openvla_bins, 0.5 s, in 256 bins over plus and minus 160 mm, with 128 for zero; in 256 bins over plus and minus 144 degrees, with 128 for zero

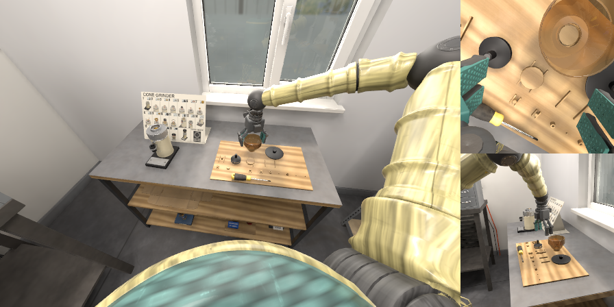R 114 -63 815, -1 71 70, 98 -15 16, 108. Camera 666, 0 -71 -70

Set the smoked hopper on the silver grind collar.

144 103 179 128 139 139 255
